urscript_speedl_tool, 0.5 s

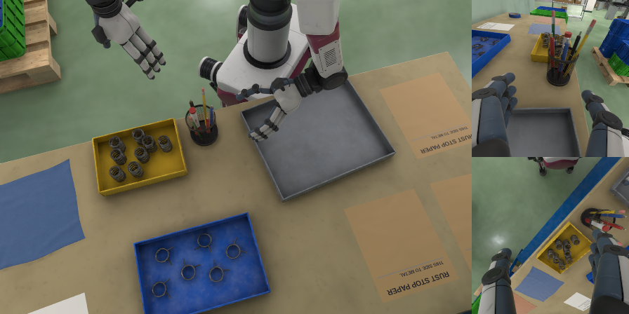R -278 691 560, 0 100 0, 87 0 -50, 126, tips 0 -75 145, 23 74 147, 0 74 147, -23 74 147. L 4 854 482, -87 42 -27, -31 -1 95, 110, tips 0 63 147, 23 -65 148, 0 -65 148, -23 -65 148. Camera 1764, -3 92 39, 100 4 0

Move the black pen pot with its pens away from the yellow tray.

speedl(in_tool([0.000, 0.000, 0.000, 0.00, 0.00, 0.00]), a=5) # right
rq_move(0) # right
set_thumb([0.000, 0.000, 0.000]) # right
set_index([0.000, 0.000, 0.000]) # right
set_middle([0.000, 0.000, 0.000]) # right
set_ring([0.000, 0.000, 0.000]) # right
speedl(in_tool([-0.001, 0.032, 0.039, -0.06, 0.11, 0.05]), a=5) # left
rq_move(29) # left
set_thumb([0.000, 0.010, -0.003]) # left
set_index([0.000, -0.002, -0.003]) # left
set_middle([0.000, -0.002, -0.003]) # left
set_ring([0.000, -0.002, -0.003]) # left
